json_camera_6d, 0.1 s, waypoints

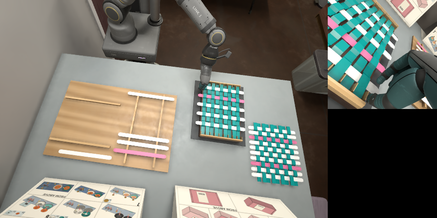R 175 -110 732, -5 33 94, -22 92 -33, 11, tips 12 23 104, 13 55 105, 5 37 62. Base. Camera 690, 5 -33 -94
{"arm": {"position": [0.175, -0.110, 0.732], "rotation": [0.973, 0.227, -0.031, -0.225, 0.917, -0.329], "gripper": 0.011, "thumb": [0.012, 0.023, 0.104], "index": [0.013, 0.055, 0.105], "middle": [0.005, 0.037, 0.062]}, "base": [0.000, 0.000, 0.000]}

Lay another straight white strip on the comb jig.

{"arm": {"position": [0.133, -0.111, 0.699], "rotation": [0.973, 0.227, -0.032, -0.225, 0.917, -0.329], "gripper": 0.011, "thumb": [0.012, 0.022, 0.104], "index": [0.013, 0.056, 0.105], "middle": [0.005, 0.037, 0.061]}, "base": [0.000, 0.000, 0.000]}
